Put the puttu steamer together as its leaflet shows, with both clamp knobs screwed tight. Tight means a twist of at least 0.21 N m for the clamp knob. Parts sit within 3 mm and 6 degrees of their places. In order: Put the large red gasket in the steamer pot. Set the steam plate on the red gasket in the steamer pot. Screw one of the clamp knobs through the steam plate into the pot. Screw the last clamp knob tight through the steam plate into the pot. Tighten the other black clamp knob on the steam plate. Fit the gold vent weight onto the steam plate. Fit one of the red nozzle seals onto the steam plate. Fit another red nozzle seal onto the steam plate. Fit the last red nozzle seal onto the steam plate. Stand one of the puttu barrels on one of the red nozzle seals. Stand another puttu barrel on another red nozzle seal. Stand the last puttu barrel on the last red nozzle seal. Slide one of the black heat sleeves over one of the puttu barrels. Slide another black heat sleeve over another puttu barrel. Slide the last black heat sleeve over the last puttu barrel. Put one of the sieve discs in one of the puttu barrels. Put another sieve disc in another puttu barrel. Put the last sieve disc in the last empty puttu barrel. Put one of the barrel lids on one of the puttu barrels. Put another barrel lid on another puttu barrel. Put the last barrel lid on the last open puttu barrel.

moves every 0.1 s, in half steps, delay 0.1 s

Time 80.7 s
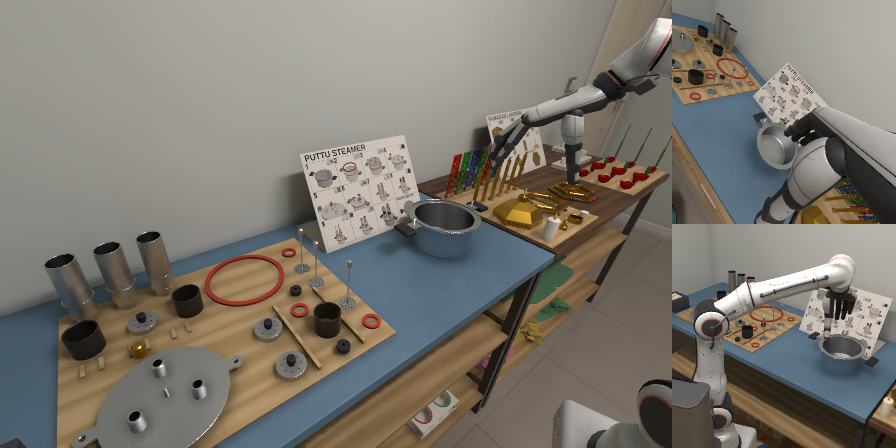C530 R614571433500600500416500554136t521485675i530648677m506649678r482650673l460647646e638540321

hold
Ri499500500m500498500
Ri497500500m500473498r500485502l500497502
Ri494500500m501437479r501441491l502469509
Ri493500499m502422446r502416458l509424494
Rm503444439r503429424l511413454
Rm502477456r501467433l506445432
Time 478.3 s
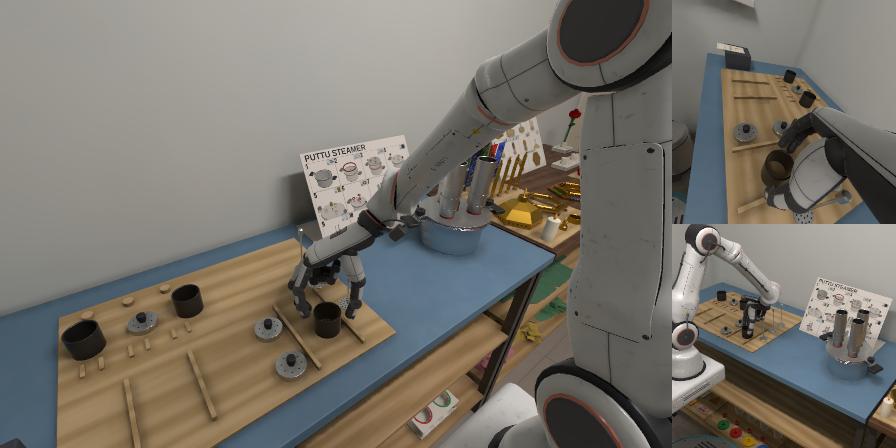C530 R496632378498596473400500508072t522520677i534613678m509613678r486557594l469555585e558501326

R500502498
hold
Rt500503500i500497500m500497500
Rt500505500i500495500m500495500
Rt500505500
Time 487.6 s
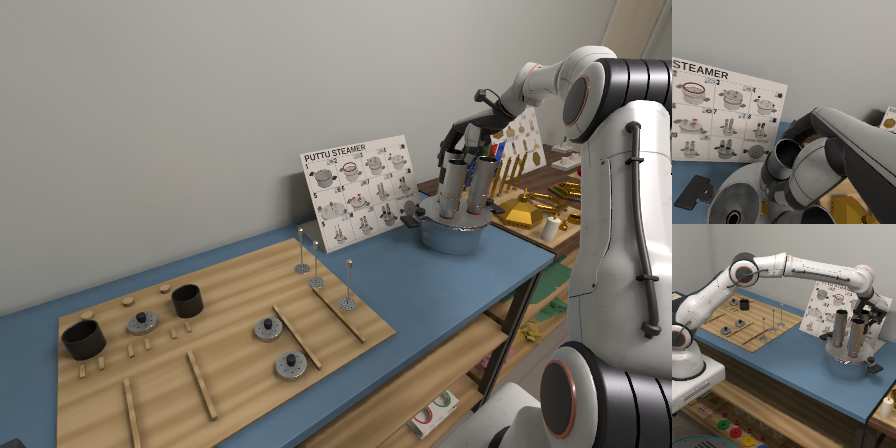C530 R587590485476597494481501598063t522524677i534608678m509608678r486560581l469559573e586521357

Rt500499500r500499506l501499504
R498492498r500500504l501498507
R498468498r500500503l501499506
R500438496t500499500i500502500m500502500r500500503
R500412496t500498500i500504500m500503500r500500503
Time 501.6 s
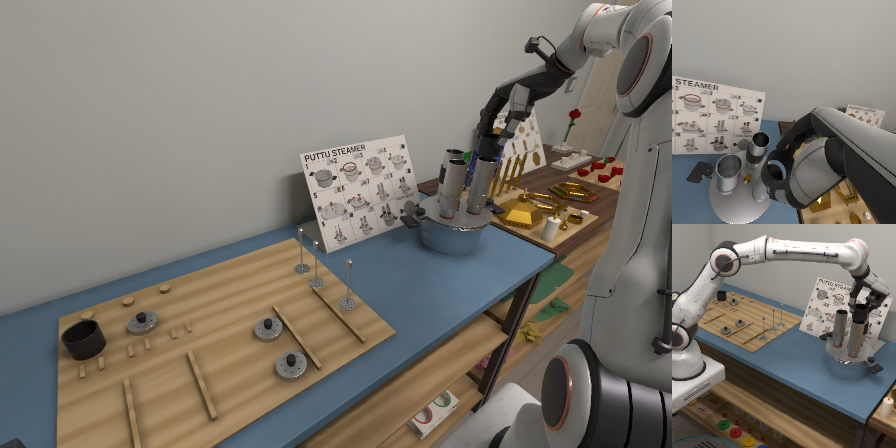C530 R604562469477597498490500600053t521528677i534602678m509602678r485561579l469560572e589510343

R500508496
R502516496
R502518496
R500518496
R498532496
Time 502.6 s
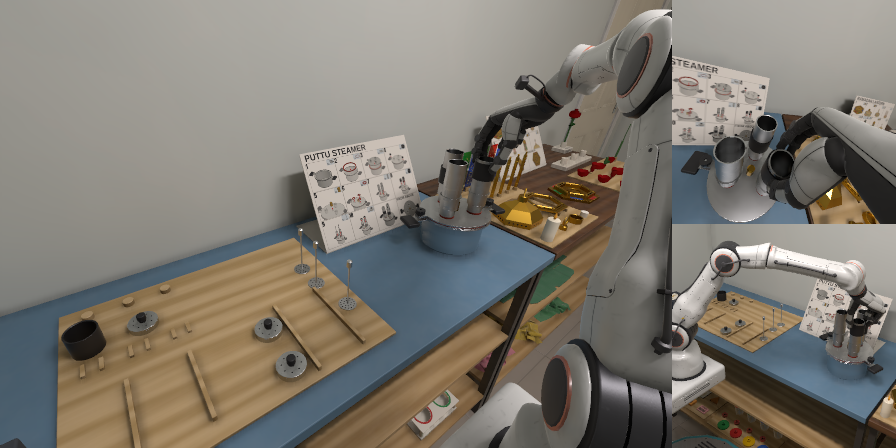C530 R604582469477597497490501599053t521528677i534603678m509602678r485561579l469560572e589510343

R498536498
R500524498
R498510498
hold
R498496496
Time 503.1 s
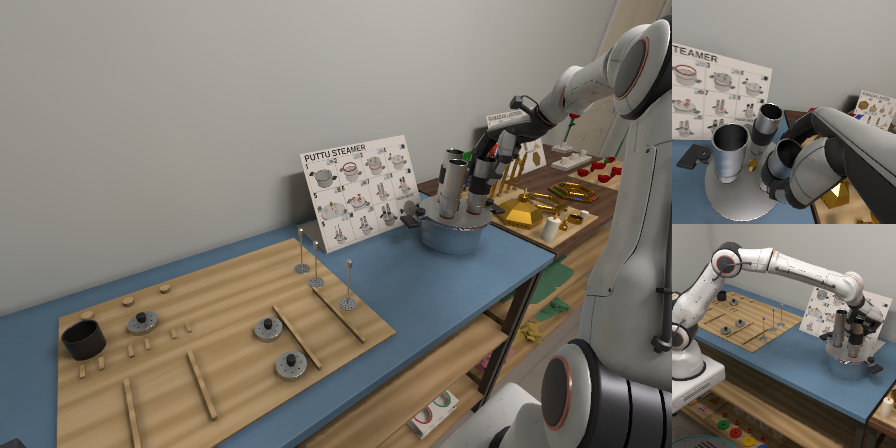C530 R604590469477597497490500599053t521528677i534603678m509602678r485561579l469560572e589511344

hold
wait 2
Rt500507499i500497500m499495499
Rt500502500i500499500m500499500
Rt500499500i500501500m500501500
Rt500499500i500502500m501502500
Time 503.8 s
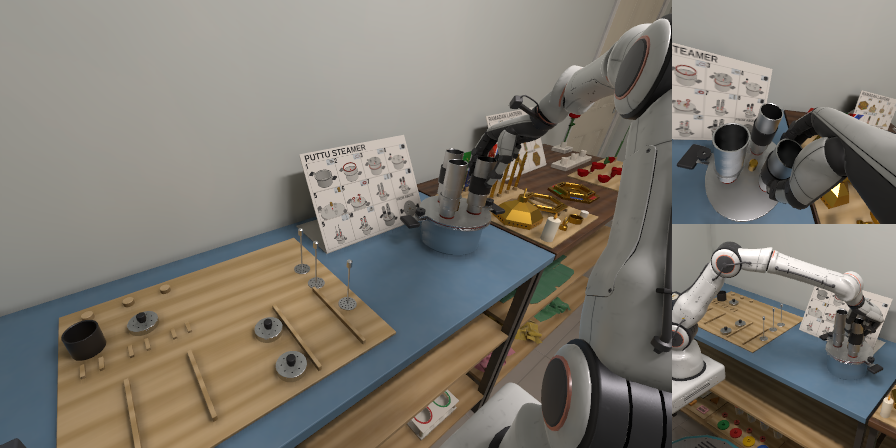C530 R604590469477597497490500600054t521527677i534603678m509603678r485561579l469560572e589511343

Rt500498500i500503500m500502500
Rt500498500i500503500m500502500
Rt500494500i500506500m500506500r500499502l500499502
Rt500496500i500504500r501495505l501496504
Rr500497509l500498506
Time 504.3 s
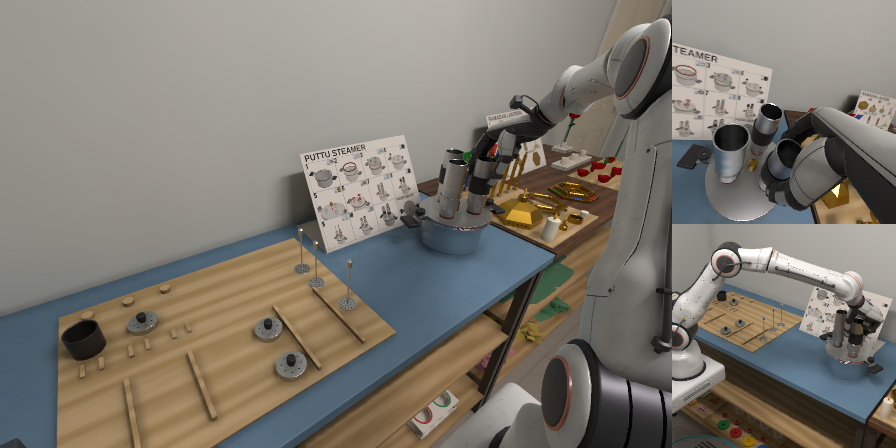C530 R604590469477597497490500600064t521523677i534609678m509608678r486560580l468559573e589511343

Rt500500499r500499506l502497505
R500490498r500500504l501499507
R500462498r500500503l501499506
R498432498t500498500i500503500m499503500r500500503l500501504
R498410496r500500503l501500502
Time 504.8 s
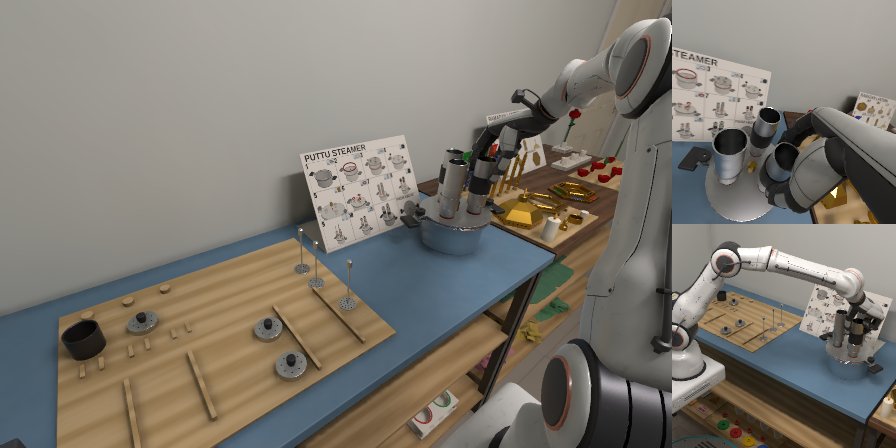C530 R604585469477597498490500600067t521522676i534610678m509611678r486557589l469555583e589510343

R488402492t500498500r500500503l501500501
R460406480500502500500r500500503
R426424465l500500501
R399460449500502500500
R383490443500504500500
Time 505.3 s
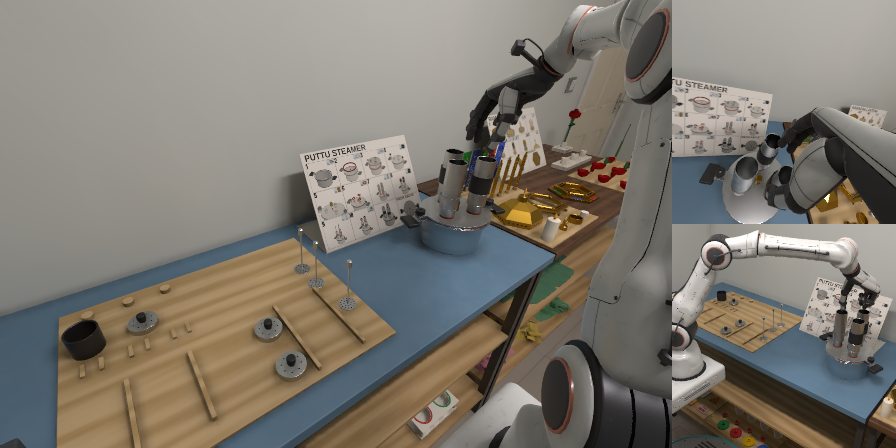C530 R593562464477597499492499600072t521520676i534613678m509613678r486557593l470555585e584505336

R379512441
R381520441498502500500
R383524443498504502500
R381526441498504502500
R383526441498504502500
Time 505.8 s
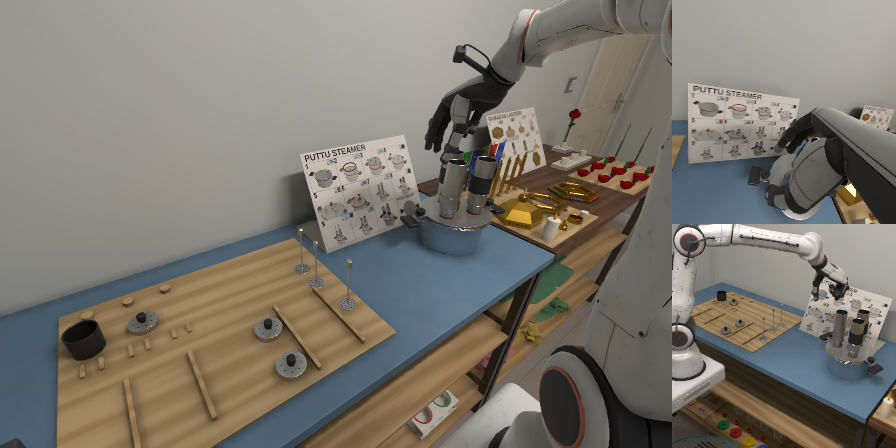C530 R560567449477597499496500600072t521520676i534613678m509614678r486557593l470555585e572497315

R381526441500504502500
R385526443500504500500
R385526443498504502500
R383526445498504502500
R389524447500506502500
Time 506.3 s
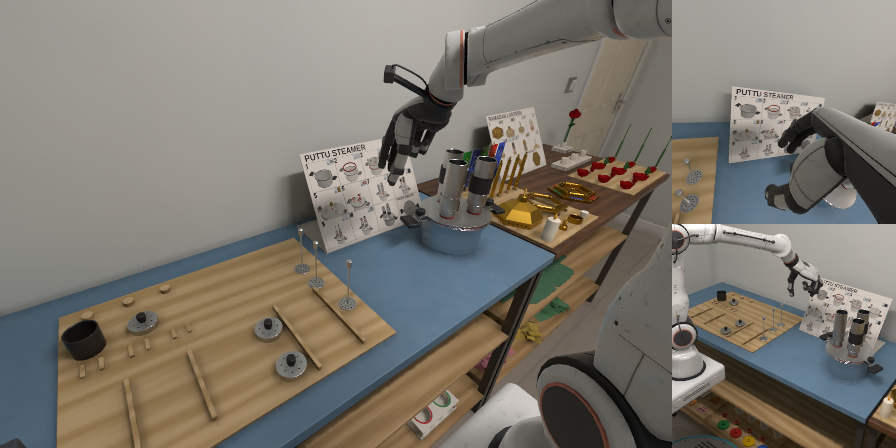C530 R528574433477597500501500600072t521520676i534613678m509614678r486557593l470555585e569495301

R391524447500506502500
R393524447498504502500
R391524447498504502500
R389526447498506504500
R385528445498506504500
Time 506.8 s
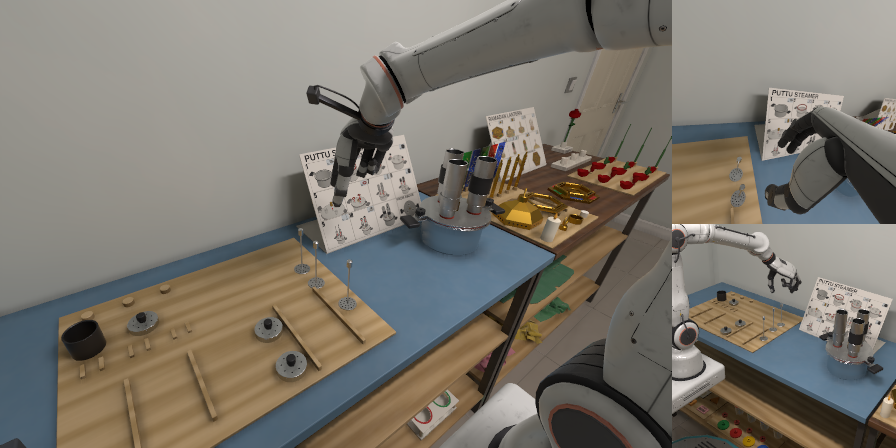C530 R498581419477597502506499600072t521520676i534613678m509614678r486557593l470555585e568494298

R383528443498504502500
R385526443500504502500
R383526443500506504500
R383526445498506504500
R383528445498504502500
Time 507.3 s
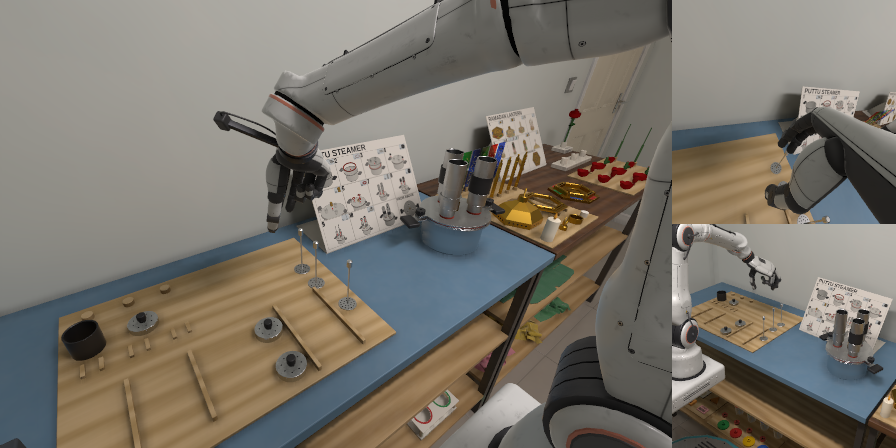C530 R465589404476597504513499599072t521520676i534613678m509614678r486557593l470555585e560495305

R385526443498504502500
R383526443498504502500
R383526443500504502500
R385526443500504504500
R385526443500504504500
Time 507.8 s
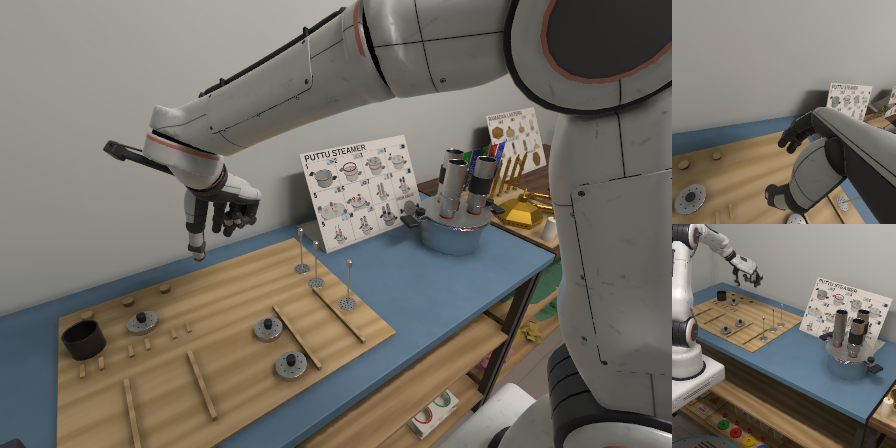C530 R433597388476597505518499598072t521520676i534613678m509614678r486557593l470555585e539501311

R385526445498504502500
R383526445498504502500
R385524445
R389524447500502504500
R393524449500502504500
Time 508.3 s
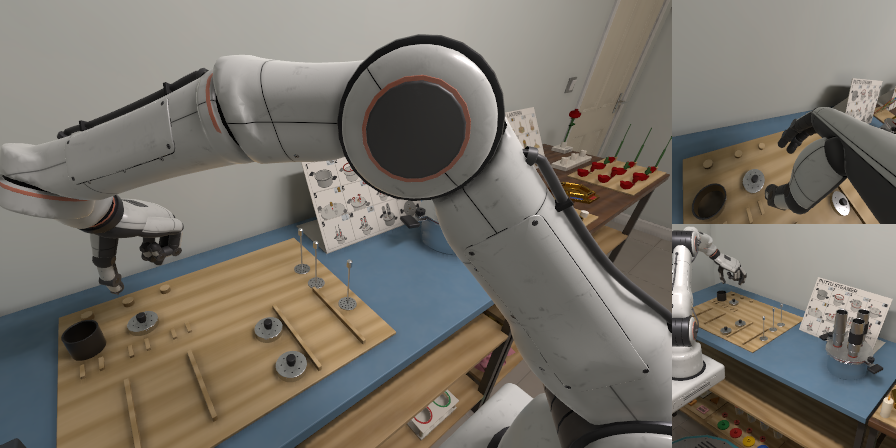C530 R400604373476597506522500597072t521520676i534613678m509614678r486557593l470555585e513516311

R403528453500502504500
R417532459
R436536469500500502500
R454540479
R474544490500500504500
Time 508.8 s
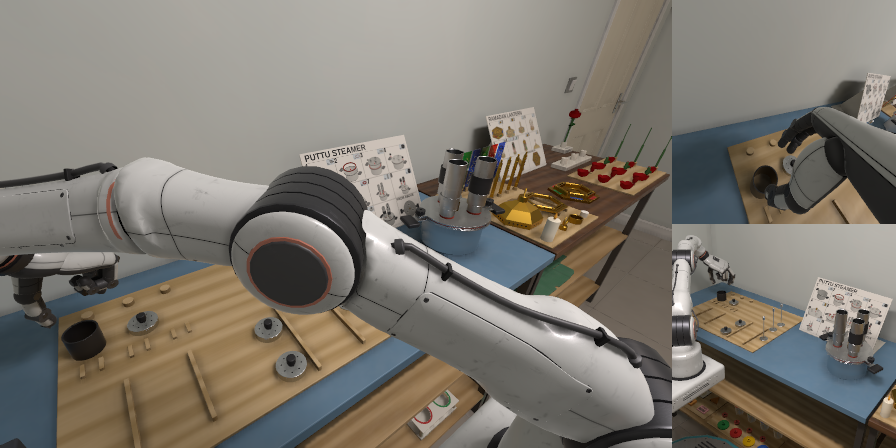C530 R377614362476597506525500597072t521520676i534613678m509613678r486557593l470555585e492541308

R492536498
R502516502
hold
hold
hold
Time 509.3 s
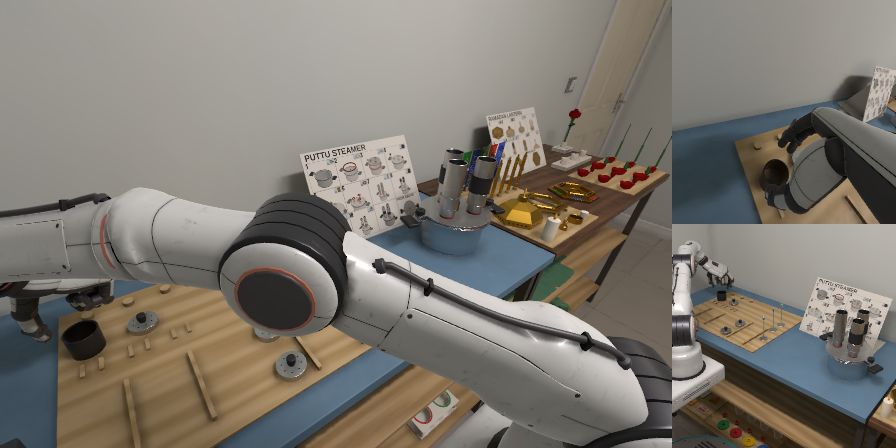C530 R375620361475597506525500597072t521520676i534613678m509614678r486557593l470555585e489547308

hold
hold
R504496502
R506496502
R506496502
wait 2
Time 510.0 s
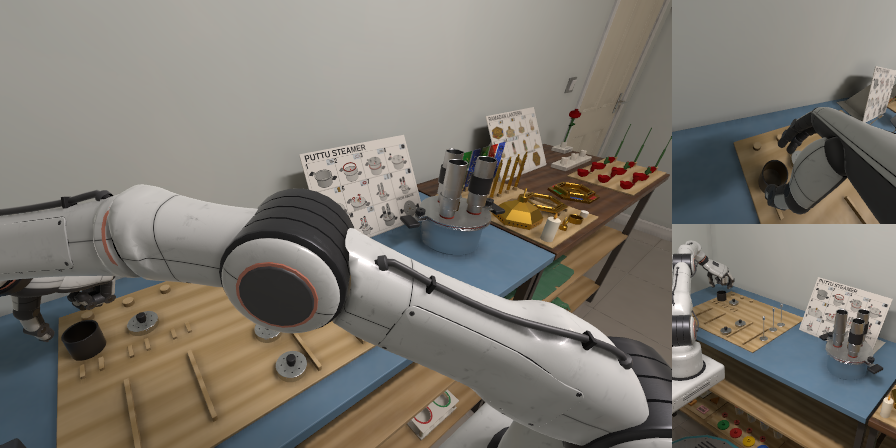C530 R375620361475597506525500597072t521520676i534613678m509614678r486557593l470555585e490546308

R504520498
R506540496
R506548496
R502540498
R504532500
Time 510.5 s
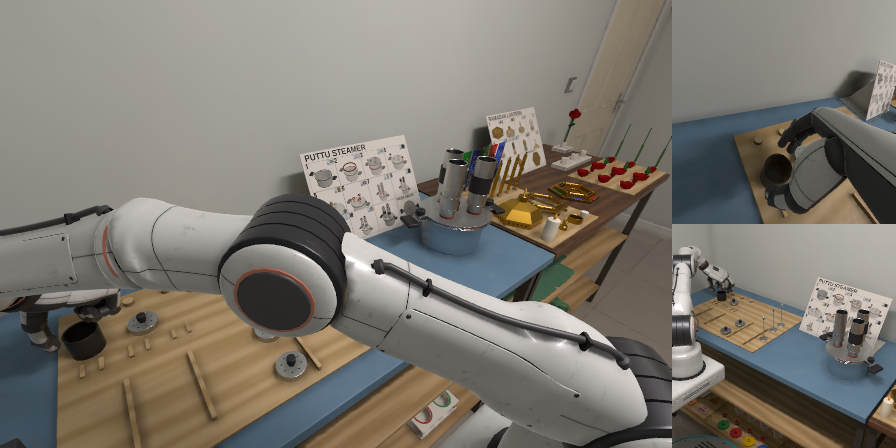C530 R375628361475597506525500597072t521520676i534613678m509614678r486557593l470555585e489548308

R504524500
R504508500500500500500
hold
R502496500
Rt500503500i500497499m500496499
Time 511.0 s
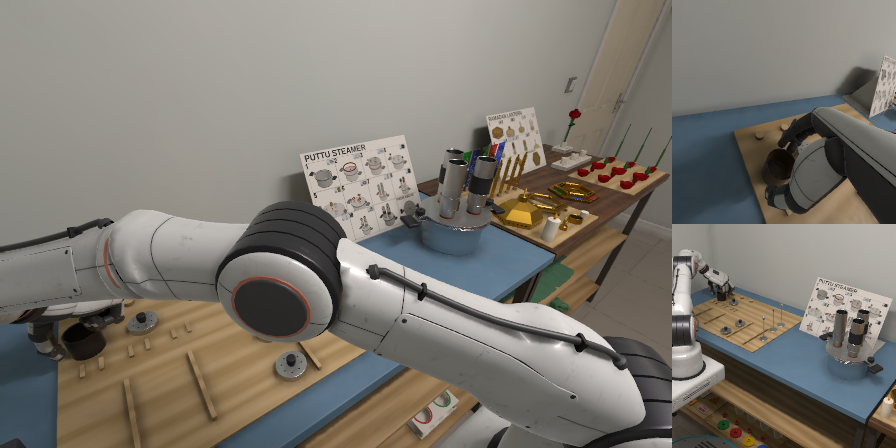C530 R375633361475597506525500597072t521520676i534613678m509614678r486557593l470555585e488550308

Rt500505500i500495499m500494499
Ri500495500
Rt500504500i500496500m500495500
Rt500504500i500496500m500496500
Ri500496500m500496500
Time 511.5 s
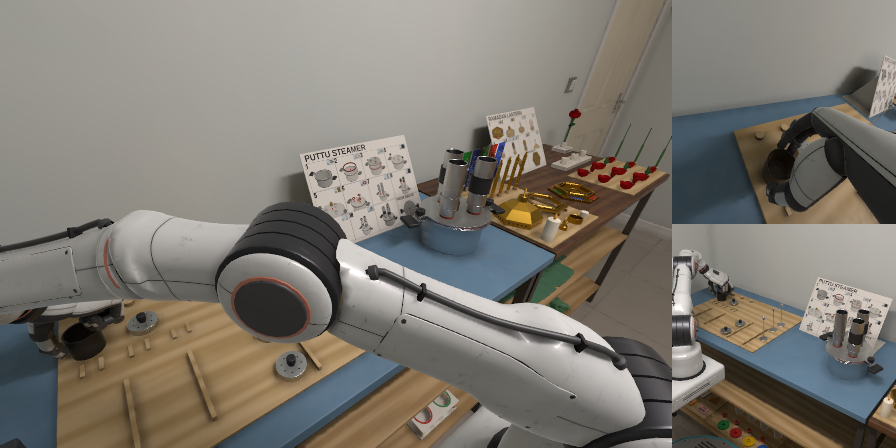C530 R375633361475597506525500597060t521525676i534607678m508606678r486557593l470555585e488550308

Rt500504500i500496500m500496500
Rt500504500i500496500m500496500
Rt500499500i500501500m501500500
Rt500504500i499499500m500499500r500500499l501500499
Rt500508499i499498500m500498499r500500496l501500496
Rt501510499i499496500m500496499
R504496500r500500496l501501496
R504482500t501510498i500494499m500494499r500500496l501501496
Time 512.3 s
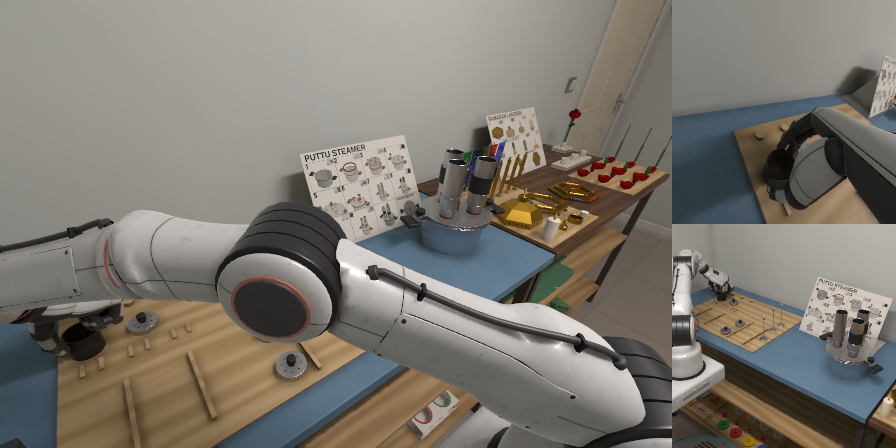C530 R375633361475597506525500597054t521529677i533604678m509603678r486557590l470556582e488550308

R504464500i500493499r500500496
R502450498r500501496l500501497
R502450498r500501496l500501497
R504470500
R504488500i499495499r499501496l500501497
